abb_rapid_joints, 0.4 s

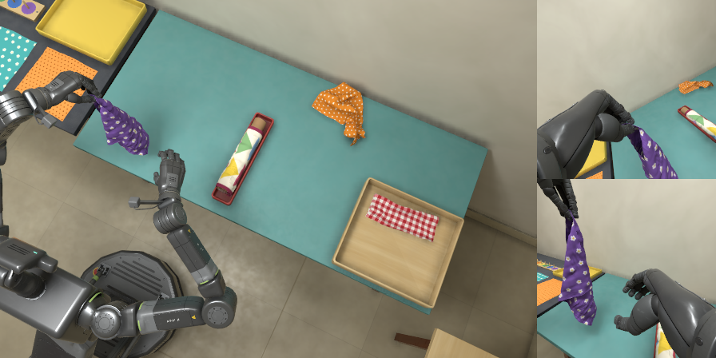R joints 109 60 -66 113 82 -54 61, 524 -140 342, 25 61 -75, 92 9 38, 46, tips 15 16 124, 21 77 125, 4 77 125, -13 77 122, -28 80 109. L joints 127 19 -57 67 68 -87 45, 596 66 502, 31 -30 -90, -94 8 -34, 0, tips 15 -39 125, 21 -51 126, 4 -47 126, -12 -47 122, -27 -49 110. Torso joints 187. Base. Camera 290 -614 1626, 25 11 -96, 43 -90 1
T_ROB_R: MoveAbsJ [109.3,60.4,-66.4,113.4,82.4,-53.9,61.3], vmax, fine, tool0;
T_ROB_R: g_MoveTo 46.2;
T_ROB_R: Set_thumb [14.8,15.9,124.0];
T_ROB_R: Set_index [21.1,77.2,125.2];
T_ROB_R: Set_middle [4.1,77.1,125.1];
T_ROB_R: Set_ring [-12.5,77.5,121.8];
T_ROB_R: Set_little [-27.8,79.8,109.4];
T_ROB_L: MoveAbsJ [126.7,19.1,-56.7,66.9,68.3,-87.4,44.7], vmax, fine, tool0;
T_ROB_L: g_MoveTo 0.0;
T_ROB_L: Set_thumb [14.8,-39.3,125.2];
T_ROB_L: Set_index [20.9,-51.4,125.9];
T_ROB_L: Set_middle [4.2,-47.3,125.6];
T_ROB_L: Set_ring [-12.4,-47.3,121.7];
T_ROB_L: Set_little [-27.1,-48.6,109.6];
Set_torso [186.6];
Set_base [0.0,0.0,0.0];

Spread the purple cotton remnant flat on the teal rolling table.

T_ROB_R: MoveAbsJ [109.3,60.4,-66.4,113.4,82.4,-53.9,61.4], vmax, fine, tool0;
T_ROB_R: Set_thumb [14.9,15.9,124.0];
T_ROB_R: Set_index [21.1,77.2,125.1];
T_ROB_R: Set_middle [4.2,77.2,125.0];
T_ROB_R: Set_ring [-12.5,77.6,121.8];
T_ROB_R: Set_little [-27.8,80.0,109.3];
T_ROB_L: MoveAbsJ [126.7,19.2,-56.7,67.0,68.4,-87.4,44.7], vmax, fine, tool0;
T_ROB_L: Set_thumb [16.3,-55.2,119.8];
T_ROB_L: Set_index [20.0,-42.6,122.6];
T_ROB_L: Set_middle [4.6,-43.6,123.7];
T_ROB_L: Set_ring [-12.4,-47.9,121.6];
T_ROB_L: Set_little [-27.0,-48.6,109.6];
Set_base [-1.0,2.1,0.0];
